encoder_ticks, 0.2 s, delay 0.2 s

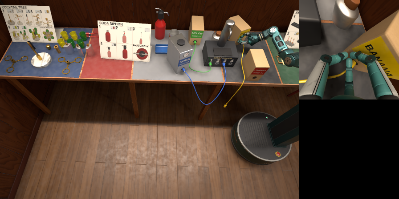R joints 71 48 55 51 -86 44, 412 -584 938, 49 -55 -67, -66 -74 13, 7, tips 0 -13 152, 10 6 153, -11 6 153. Torso joints 644. Base. Camera 1125 659 2069, 3 -49 -87, -100 -4 -1
2860,2592,2676,2629,1067,2548,7,0,-13,152,10,6,153,-11,6,153,644,0,0,2048

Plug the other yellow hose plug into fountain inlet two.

2847,2646,2566,2630,1115,2513,20,0,-12,152,27,15,158,-10,6,153,644,0,0,2048
